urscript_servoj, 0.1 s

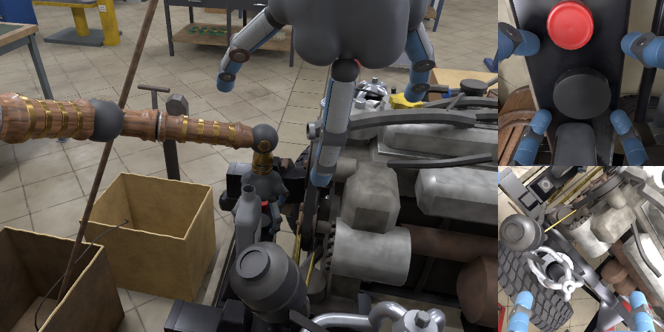R joints 49 94 -47 122 107 -91 114, 554 -88 660, 28 47 -83, 83 -56 -4, 195, tips 0 -110 179, 109 0 179, 0 109 179, -109 0 179. L joints 46 63 -91 71 -116 80 28, 765 343 18, 0 0 -100, 100 0 0, 115, tips 0 67 179, 68 0 179, 0 -67 179, -67 0 179. Torso joints 337. Camera 264 -402 839, 43 70 -57, 85 -52 0
servoj([0.8515, 1.6486, -0.8243, 2.1325, 1.8615, -1.5897, 1.9967]) # right
rq_move(0) # right
set_thumb([0.000, -0.110, 0.179]) # right
set_index([0.109, 0.000, 0.179]) # right
set_middle([0.000, 0.109, 0.179]) # right
set_ring([-0.109, 0.000, 0.179]) # right
servoj([0.7998, 1.0940, -1.5944, 1.2377, -2.0197, 1.4003, 0.4821]) # left
rq_move(106) # left
set_thumb([0.000, 0.067, 0.179]) # left
set_index([0.068, 0.000, 0.179]) # left
set_middle([0.000, -0.067, 0.179]) # left
set_ring([-0.067, 0.000, 0.179]) # left
set_torso([0.337])

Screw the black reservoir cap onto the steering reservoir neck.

servoj([0.8025, 1.0923, -1.5974, 1.2411, -2.0252, 1.3950, 0.4839]) # left
rq_move(116) # left
set_thumb([0.000, 0.062, 0.178]) # left
set_index([0.063, 0.000, 0.179]) # left
set_middle([0.000, -0.062, 0.179]) # left
set_ring([-0.062, 0.000, 0.179]) # left
